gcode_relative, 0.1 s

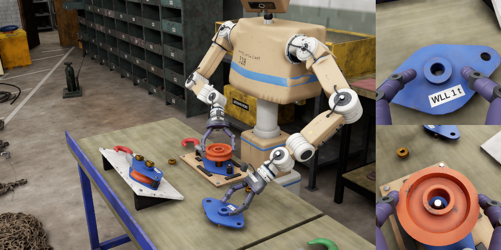R 354 137 96, 40 68 -62, 86 -50 0, 102, tips 0 -59 147, 0 59 147. L 506 439 43, 78 -18 -60, -22 -97 0, 60, tips 0 39 146, 0 -38 146. Base. Camera 1145 1408 807, -42 -82 -37, -88 47 -4

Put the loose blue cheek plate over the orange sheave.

T1 G91 G1 X0.2 Y0.1 Z-7.7 A-0.1 B0.1 C0.0 S86.7
T2 G91 G1 X2.1 Y-0.5 Z-3.3 A0.0 B0.0 C0.0 S60.7
